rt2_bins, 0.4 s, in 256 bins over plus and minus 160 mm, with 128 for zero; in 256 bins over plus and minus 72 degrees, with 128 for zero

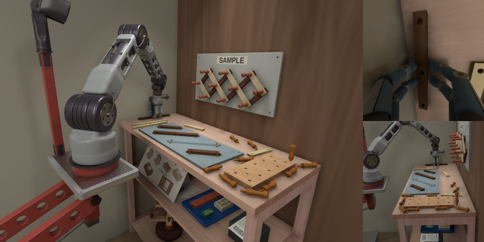R 860 374 21, 5 23 -97, -18 -96 -23, 26, tips 18 -21 146, 18 21 147, -18 21 147, -18 -21 147. Base. Camera 18 -700 371, 69 67 -28, 70 -71 2

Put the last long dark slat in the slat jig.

0 124 111 125 128 128 128 203 128 128 128 128 128 128 128 128 128 128 128 128 128 128 128
